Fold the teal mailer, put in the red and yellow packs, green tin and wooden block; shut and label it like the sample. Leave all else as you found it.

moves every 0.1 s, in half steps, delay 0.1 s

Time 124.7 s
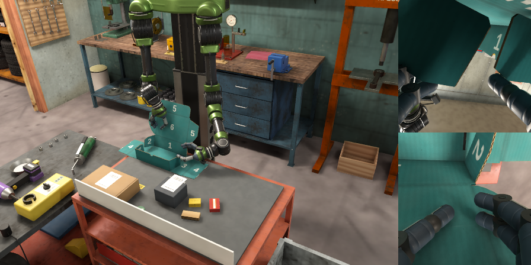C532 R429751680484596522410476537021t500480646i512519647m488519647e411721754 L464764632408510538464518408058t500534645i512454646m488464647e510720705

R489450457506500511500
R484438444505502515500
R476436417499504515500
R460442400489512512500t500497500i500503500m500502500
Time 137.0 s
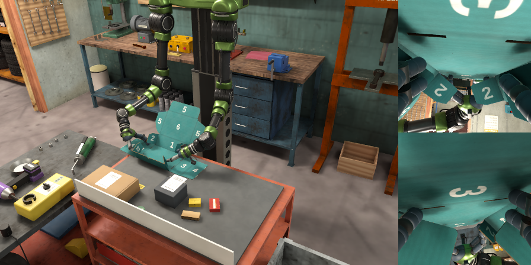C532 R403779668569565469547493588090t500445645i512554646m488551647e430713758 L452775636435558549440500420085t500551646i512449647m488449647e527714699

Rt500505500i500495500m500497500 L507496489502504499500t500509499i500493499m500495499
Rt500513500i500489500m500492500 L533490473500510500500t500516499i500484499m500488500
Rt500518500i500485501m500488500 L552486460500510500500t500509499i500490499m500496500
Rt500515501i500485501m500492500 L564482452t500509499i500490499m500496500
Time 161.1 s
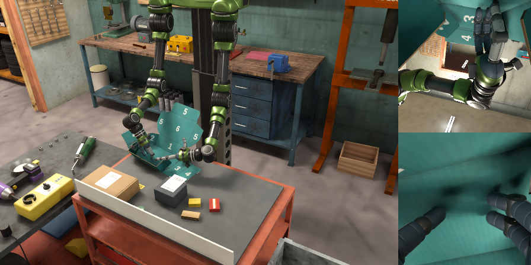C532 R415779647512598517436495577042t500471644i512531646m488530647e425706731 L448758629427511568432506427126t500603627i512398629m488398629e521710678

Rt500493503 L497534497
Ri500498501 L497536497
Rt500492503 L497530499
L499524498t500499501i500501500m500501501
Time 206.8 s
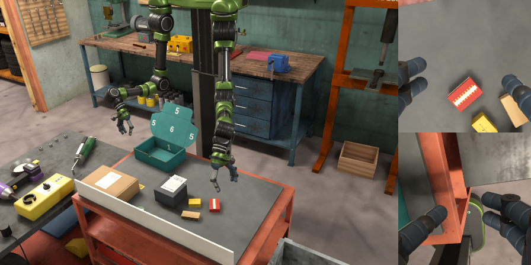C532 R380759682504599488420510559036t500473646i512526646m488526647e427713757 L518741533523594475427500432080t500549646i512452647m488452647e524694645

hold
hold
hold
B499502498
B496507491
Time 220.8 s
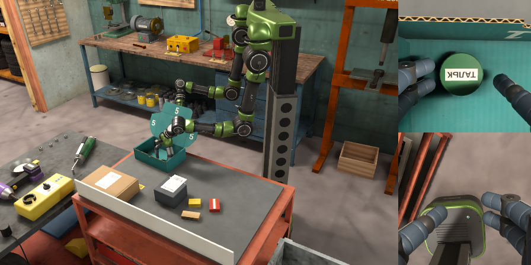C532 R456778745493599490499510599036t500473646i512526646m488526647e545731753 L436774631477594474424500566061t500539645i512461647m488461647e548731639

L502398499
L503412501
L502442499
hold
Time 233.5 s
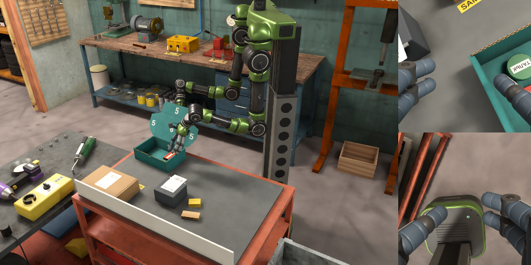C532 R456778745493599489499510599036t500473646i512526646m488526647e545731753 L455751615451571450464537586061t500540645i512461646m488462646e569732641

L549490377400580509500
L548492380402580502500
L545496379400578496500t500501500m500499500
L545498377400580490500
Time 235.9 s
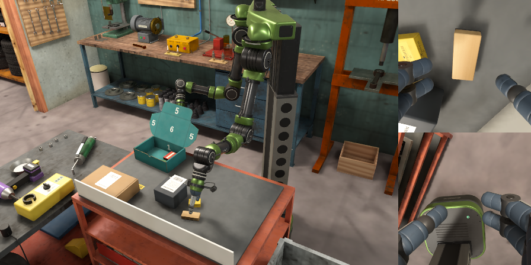C532 R456778745493599490499510599036t500473646i512526646m488526647e545731753 L481763526481598505478500402066t500542645i512458646m488459646e544726611

hold
L501498504
L501498504
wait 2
L496518501t500499500i500502500m500501500
L490538501t500496500i500503500m500503500
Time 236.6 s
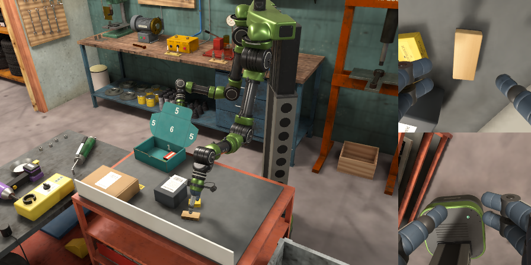C532 R456778745493599490499510599036t500473646i512526646m488526647e545731753 L481764526480598505478500402066t500542645i512458646m488459646e544726611

L486552502t500497500
L486554502t500497500
L489548504t500497500i500503500m500503500
L490544503t500497500i500502500m500502500
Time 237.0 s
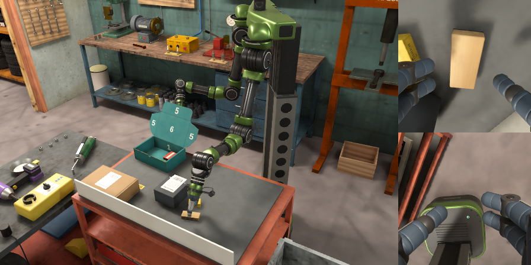C532 R456778745493599490499510599036t500473646i512526646m488526647e545731753 L479771526481598505478501402061t500539645i512461646m488462646e543726611

L493540504t500494500i500505500m500505500
L495536504t500499500i500501500m500501500
L497526503t500496500i500503500m500503500
Lt500500501
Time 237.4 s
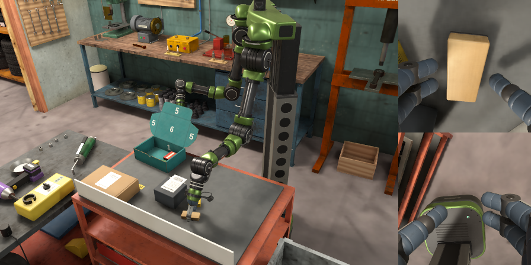C532 R456778745493599490499510599036t500473646i512526646m488526647e545731753 L477778527481598505478500402054t500535645i512464646m488465646e543726611

Lt500497500i500502500m500502500
Lt500497500i500503500m500503500
Lt500495500i500505500m500505500
Lt500495500
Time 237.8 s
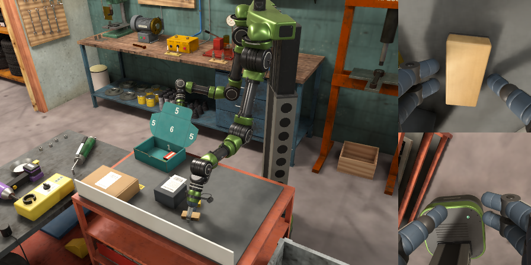C532 R456778745493599490499510599036t500473646i512526646m488526647e545731753 L477779527480598505478500402049t500532645i512466646m488467646e543726611

Lt500495500i500505500m500505500
Lt500495500i500505500m500505500
Lt500495500m500505500
Lt500495500i500505500m500505500
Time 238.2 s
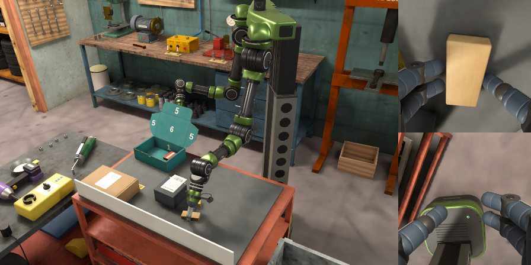C532 R456778745493599490499510599036t500473646i512526646m488526647e545731753 L477779527480598505478500402038t500527645i512471646m488473646e543726611

Lt500501500i500505500m500500501
Lt500501500m500499500
Lt500497499i500501500m500503499
Lt500491498i500502499m500505498
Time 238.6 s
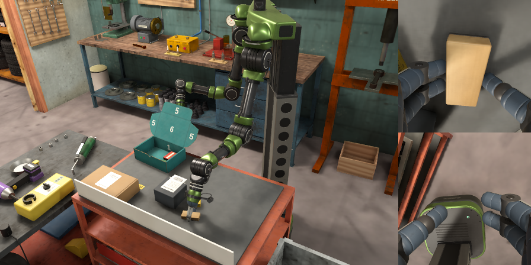C532 R456778745493599490499510599036t500473646i512526646m488526647e545731753 L477779527480598505478500402036t500527646i512474647m488473647e543726611

Lt500488497i500504499m500508498
Lt500490497
Li500506499
hold
Lt500492498
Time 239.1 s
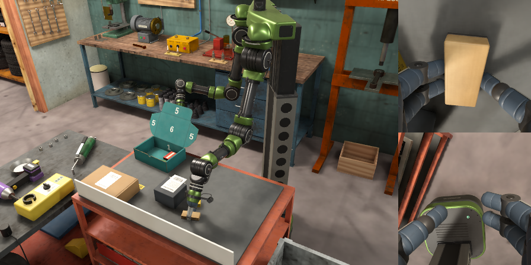C532 R456778745493599490499510599036t500473646i512526646m488526647e545731753 L477779527480598505478500402033t500523645i512474646m488474646e543726611

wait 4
L501470502
L501440504502496506500
L504420518520476529500
L507418536541450556500
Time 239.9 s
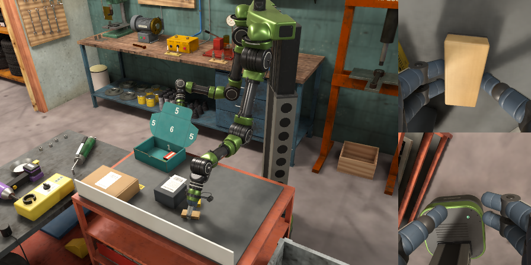C532 R456778745493599490499510599036t500473646i512526646m488526647e545731753 L477776527480598505478500402033t500524645i512474647m488474647e543726611

L506424557560430575500
L500428571570420581500
L490434587577418576500
L480442601582416573500
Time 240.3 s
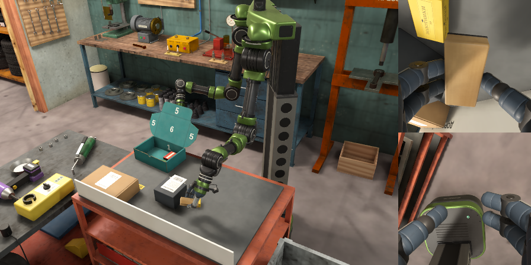C532 R456778745493599490499510599036t500473646i512526646m488526647e545731753 L477764534445582517506524403033t500524645i512474647m488474647e549728616

L469450615586416565500
L462454625588414560500
L457458635592414552500
L451464644596414545500
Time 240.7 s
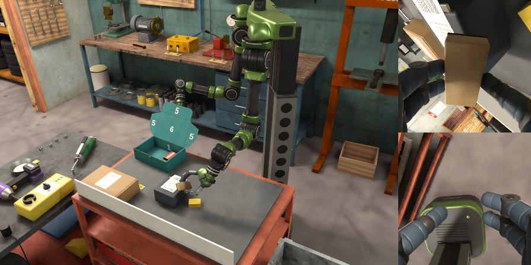C532 R456778745493599490499510599036t500473646i512526646m488526647e545731753 L471755551413547512528569433033t500524645i512474647m488474647e557732630

L447470649598414538500
L442474655600416531500
L440478655600416523500
L439482656600418516500
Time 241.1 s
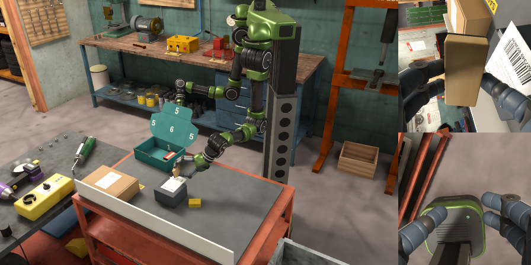C532 R456778745493599490499510599036t500473646i512526646m488526647e545731753 L462749574404526486527596492033t500524645i512474647m488474646e568732646

L435486653599420508500
L435490651597422503500
L433494652597422494500
L431496652599422487500
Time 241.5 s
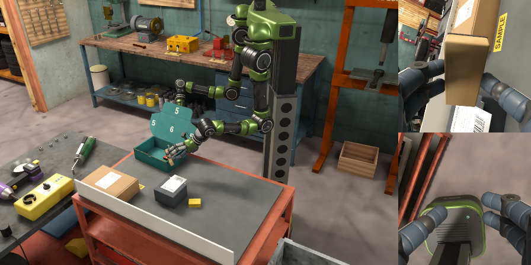C532 R456778745493599490499510599036t500473646i512526646m488526647e545731753 L452747598415535460510585552033t500524645i512474647m488474646e575731645

L427500653600420479500
L426504650600420470500
L428508643599420462500
L432512635597420456500
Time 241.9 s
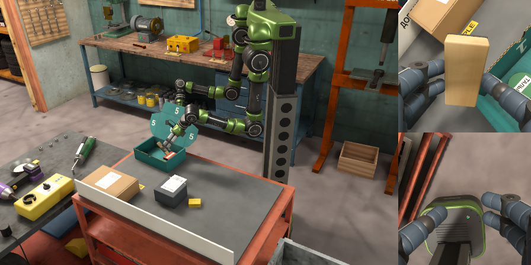C532 R456778745493599490499510599036t500473646i512526646m488526647e545731753 L442748621440566454484546587033t500524645i512474647m488474646e559732639

L437516625593422449500
L440520616589422442500
L446526601584424435500
L453532589581426430500
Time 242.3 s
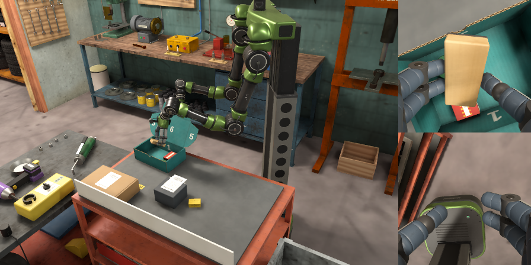C532 R456778745493599490499510599036t500473646i512526646m488526647e545731753 L432752642477595478452508587033t500524645i512474647m488474647e534728640

L468548565563442442500
L486568542538464463500
L501586523i500507498
L509594514
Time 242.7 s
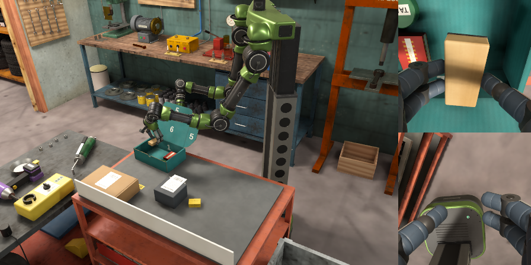C532 R456778745493599490499510599036t500473646i512526646m488526647e545731753 L426759655512598513426500567033t500524645i512474647m488474647e518721638

L509586510
L506568505
L503550501
L502540499
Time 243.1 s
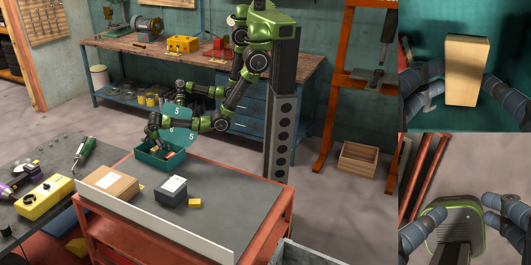C532 R456778745493599490499510599036t500473646i512526646m488526647e545731753 L427773657514598516424501565033t500524645i512474646m488474646e519721639

L504528499
hold
hold
hold
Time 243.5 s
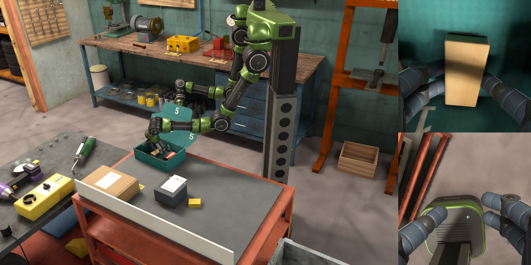C532 R456778745493599490499510599036t500473646i512526646m488526647e545731753 L427778657514598516424500565033t500524645i512474646m488474646e519722639

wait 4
L501498497
hold
hold
L502498499
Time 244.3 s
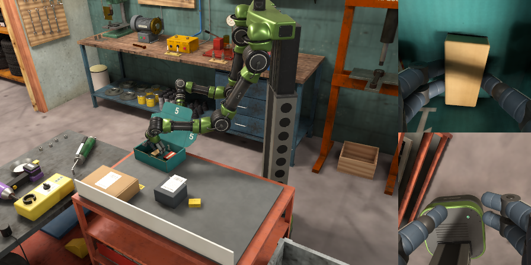C532 R456778745493599490499510599036t500473646i512526646m488526647e545731753 L427779657514598515424500565033t500524645i512474646m488474646e519722639

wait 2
Lt500495499i500505499m500505499
Lt500499500i500501500m500501500
Lt500501500i500499500m500499500
Lt500502500i500497500m500497500
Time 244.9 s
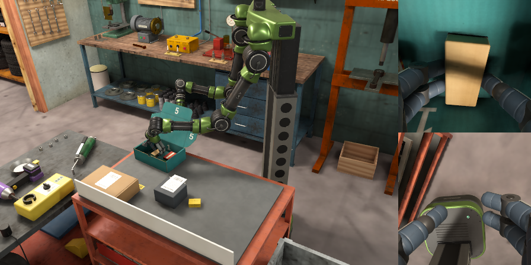C532 R456778745493599490499510599036t500473646i512526646m488526647e545731753 L427779657514598515424500565034t500525646i512474647m488473647e519722639

Lt500503500i500496500m500496500
Lt500507500i500494500m500495500
Lt500508500m500495500
Li500497500m500497500
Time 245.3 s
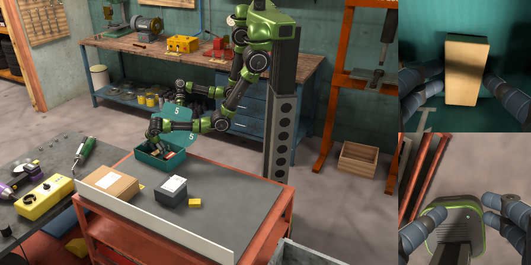C532 R456778745493599490499510599036t500473646i512526646m488526647e545731753 L427779657514598515424500565043t500529646i512469647m488469647e519722639

hold
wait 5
L502492499
L502472499
L502448499
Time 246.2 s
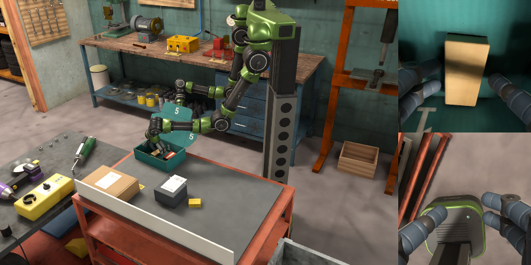C532 R456778745493599490499510599036t500473646i512526646m488526647e545731753 L427778657514598515424500565050t500534646i512467647m488467647e519722639

L499424496
L496408493
L494398489
L494404489
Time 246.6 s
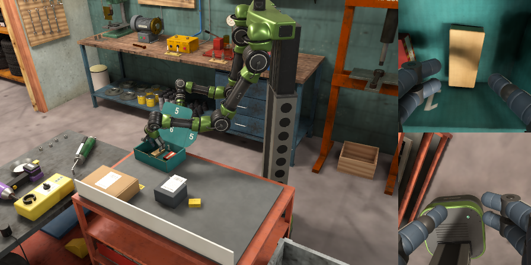C532 R456778745493599490499510599036t500473646i512526646m488526647e545731753 L427769656513598515424500565050t500534646i512467647m488467647e519721639

L498432492
L499464496
hold
hold
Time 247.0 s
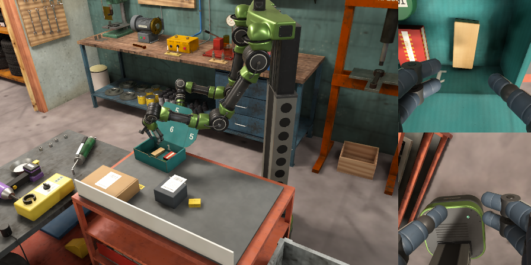C532 R456778745493599490499510599036t500473646i512526646m488526647e545731753 L426757655513598515424500565050t500534646i512467647m488467647e516720638

L502498499
L503498497t500502500i500498500m500498500
L523498466498494501500
L548500420497486503500
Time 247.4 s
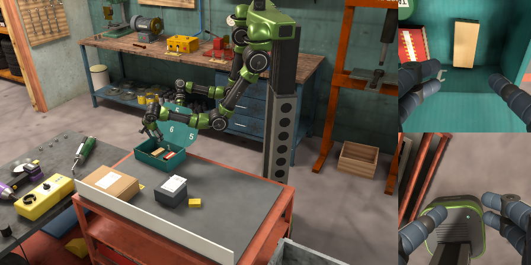C532 R456778745493599490499510599036t500473646i512526646m488526647e545731753 L426756655514598515424500565051t500535645i512467647m488467647e516720638

L575498373495478504500t500503500i500497500m500497500
L593494344493474504500t500501500i500498500m500498500
L603490329492472502500t500504500i500496500m500496500
L605486324490472503500t500501500i500498500m500498500
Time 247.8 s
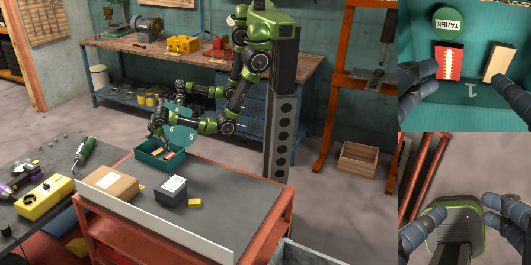C532 R456778745493599489499510599036t500473646i512526646m488526647e545731753 L436756636510599514417500556055t500537645i512464646m488464647e526724634

L607486321490472501500t500504500i500496500m500496500
L608484319490472501500t500502500i500498500m500498500
L606484319492472501500t500505500i500495500m500495500
L604486320492472501500t500502500i500498500m500498500
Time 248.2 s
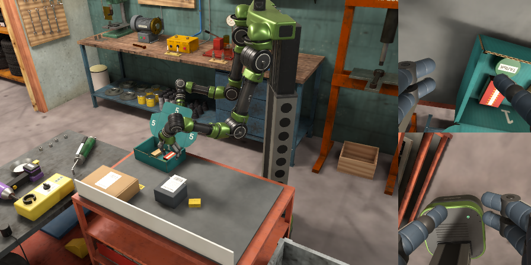C532 R456778745493599489499510599036t500473646i512526646m488526647e545731753 L453754607506599511410501543062t500540645i512461646m488461647e538728629

L602490325490472503500t500505500i500495500m500495500
L597496330490474501500t500502500i500498500m500498500
L587502340490474503500t500505500i500495500m500495500
L580510350490474501500t500501500i500498500m500498500
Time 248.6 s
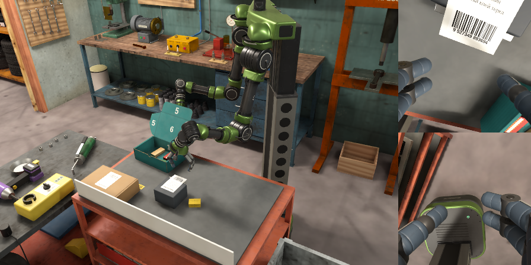C532 R456778745493599489499510599036t500473646i512526646m488526647e545731753 L469753580503600508404501528069t500544646i512458647m488458647e544729624

L569520362490472501500t500505500i500495500m500495500
L559530376490472501500t500502500i500498500m500498500
L544544396490472503500t500505500i500495500m500495500
L531556414490472503500
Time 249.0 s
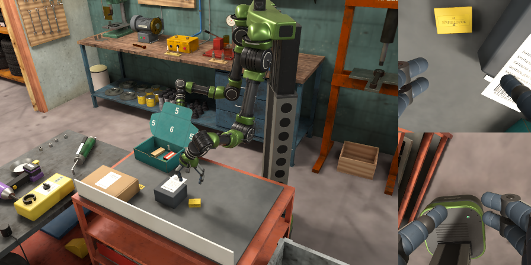C532 R456778745493599490499510599036t500473646i512526646m488526647e545731753 L479756558501600504401501513077t500548646i512454647m488454647e546728618

L519550441492478502500
L511532467
hold
hold
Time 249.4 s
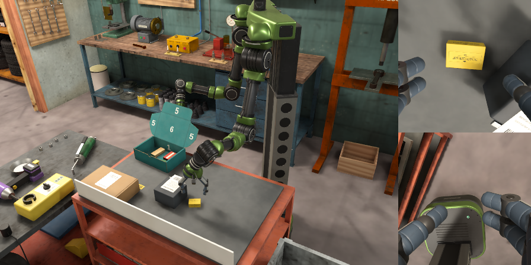C532 R456778745493599490499510599036t500473646i512526646m488526647e545731753 L482763548500600501400500502083t500550646i512451647m488451647e547728617

hold
hold
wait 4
L501526502t500499500i500501500m500501500
L503552501t500495500i500504500m500503500
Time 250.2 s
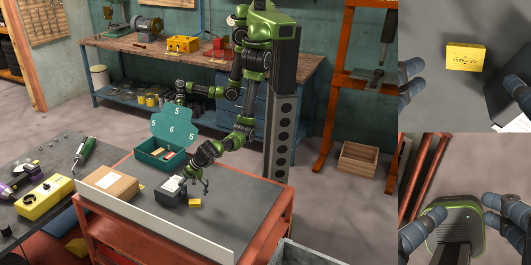C532 R456778745493599490499510599036t500473646i512526646m488526647e545731753 L482764548500600500400500502083t500550646i512451647m488451647e547728617

L503570501t500497500
L503568501t500497500i500502500
L503560501t500494500i500505500m500506500
L503552501t500499500i500501500m500501500
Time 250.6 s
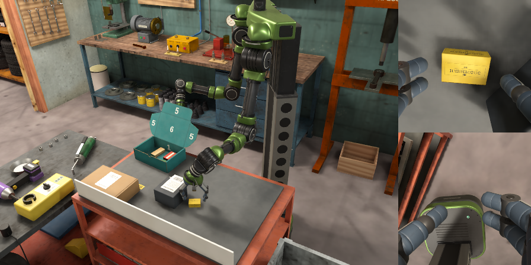C532 R456778745493599490499510599036t500473646i512526646m488526647e545731753 L482774548500600500400500502077t500547646i512454647m488453647e548729618

L503534501t500496500i500504500m500503500
Lt500499500i500501500
Lt500499500
Lt500496500i500504500m500504500
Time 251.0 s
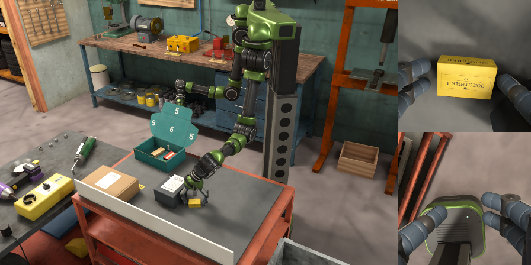C532 R456778745493599490499510599036t500473646i512526646m488526647e545731753 L482780548500600500400500502070t500543646i512457647m488456647e549729619

Lt500495500i500505500m500505500
Li500505500m500505500
Lt500495500i500505500m500505500
Lt500495500i500505500m500505500
Lt500495500i500505500m500505500
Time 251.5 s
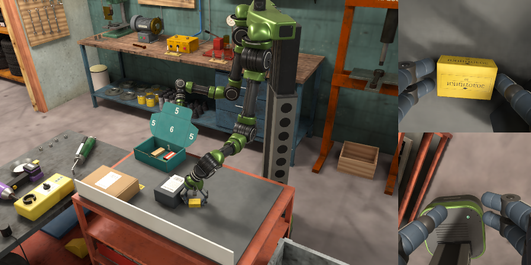C532 R456778745493599490499510599036t500473646i512526646m488526647e545731753 L482780548500600500400500502060t500539646i512462647m488461647e549729619

Lt500495500i500505500m500505500
Lt500499500i500501500m500505500
Lt500497500i500502500m500502500
Lt500493498i500504499m500504499
Lt500490498i500507499m500506499
hold
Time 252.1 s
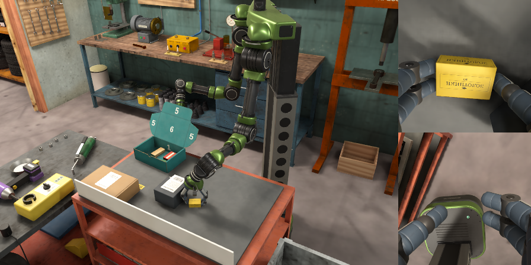C532 R456778745493599490499510599036t500473646i512526646m488526647e545731753 L482780548500600500400500502053t500535646i512465647m488465647e549729619

Li500508499m500508499
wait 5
L501470502
L501440504500502500500
L503406516500508500500
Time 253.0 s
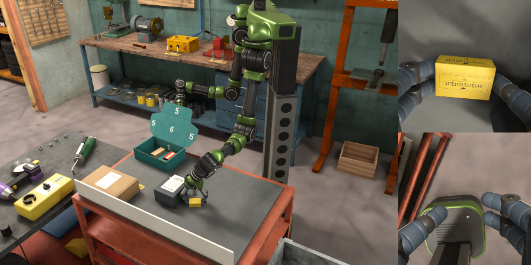C532 R456778745493599490499510599036t500473646i512526646m488526647e545731753 L482778548500600500400500502052t500534645i512465647m488465647e549729619

L502390533500514500500
L492390555500520500500
L479400574500522500500
L460416592500522500500
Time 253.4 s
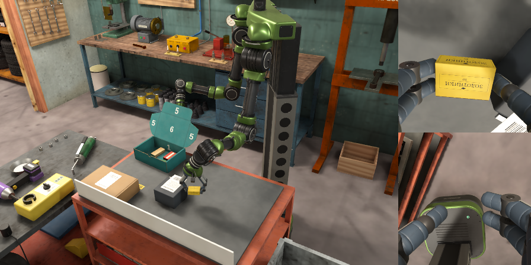C532 R456778745493599490499510599036t500473646i512526646m488526647e545731753 L481762553500600500400500509052t500534645i512465647m488465647e548729619

L444430606500522500500
L427446620500522500500
L414460632502522499500
L403472642502522499500
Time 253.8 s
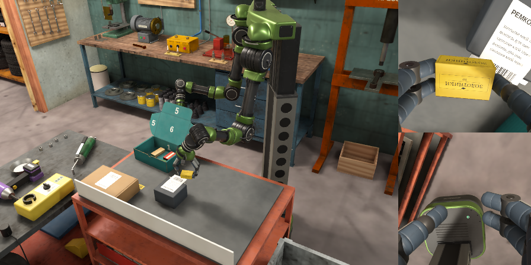C532 R456778745493599490499510599036t500473646i512526646m488526647e545731753 L472751570500600499402500522052t500534645i512465647m488465647e546729622

L396482649502522499500
L389492651501522502500
L385500654501522502500
L384508655501522502500
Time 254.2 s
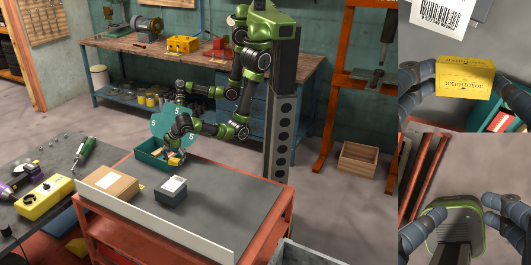C532 R456778745493599490499510599036t500473646i512526646m488526647e545731753 L455748593500600499406501533052t500534645i512465647m488465647e541729626

L384514655503522501500
L389518651503524501500
L393522645503524501500
L403524636501522502500
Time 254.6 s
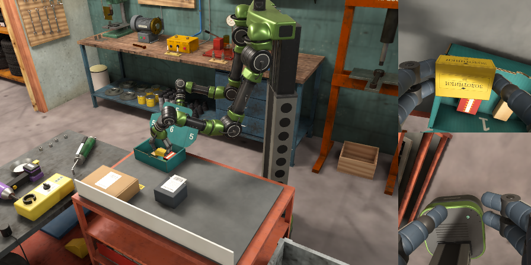C532 R456778745493599490499510599036t500473646i512526646m488526647e545731753 L437751617501600500411501545052t500534645i512465647m488465647e531726630

L410526627501522502500
L425526612501522502500
L438528595501522502500
L460548565
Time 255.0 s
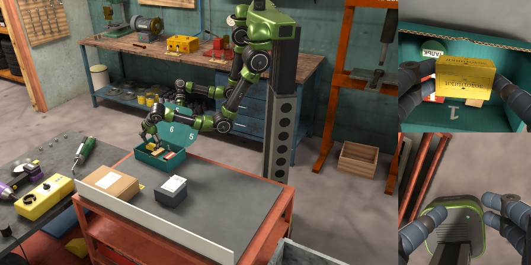C532 R456778745493599490499510599036t500473646i512526646m488526647e545731753 L422755637501600499417501556052t500534645i512465647m488465647e521722635

L481570533
L495590512
L503596501
L502580499
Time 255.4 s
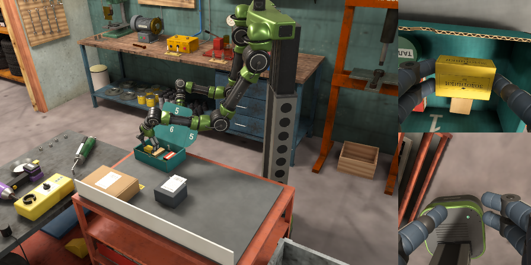C532 R456778745493599490499510599036t500473646i512526646m488526647e545731753 L418766643500600499420501560052t500534645i512465647m488465647e518721637

L502560499
L502544499
L502536499
L504524499
